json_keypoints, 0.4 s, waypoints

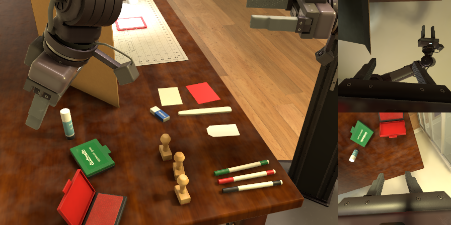R 694 -391 256, 17 -45 -88, 93 37 0, 50. L 373 -176 353, 42 -91 0, 91 42 0, 86. Camera 969 5 583, -68 -41 -60, -52 86 0
{"right": {"points": [673.0, -337.5, 361.0, 661.6, -404.2, 256.0, 726.3, -378.6, 255.8]}, "left": {"points": [322.5, -66.7, 352.9, 421.0, -153.4, 352.9, 324.8, -197.9, 352.9]}}

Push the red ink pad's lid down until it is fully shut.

{"right": {"points": [673.2, -337.5, 262.1, 661.8, -404.2, 157.1, 726.5, -378.6, 156.8]}, "left": {"points": [323.1, -66.7, 254.0, 421.5, -153.4, 253.9, 325.3, -197.9, 253.9]}}
